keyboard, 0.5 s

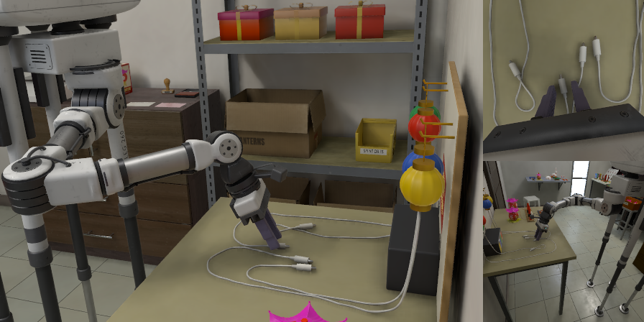R 41 516 945, 42 90 -7, -16 1 -99, 30. Base. Camera 1341, -2 34 94, 100 5 0

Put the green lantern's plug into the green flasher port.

> f6 q1 l5 x9
